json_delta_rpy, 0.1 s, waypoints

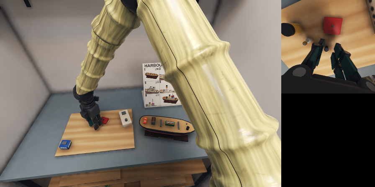R 607 195 60, -1 -1 -100, -59 -81 1, 29. Camera 134 -9 661, 76 -8 -65, -11 -99 0

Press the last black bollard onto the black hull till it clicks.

{"arm": {"position": {"x": 2.0, "y": 2.3, "z": -26.5}, "rotation": {"roll": 0.1, "pitch": 0.0, "yaw": 0.0}}}
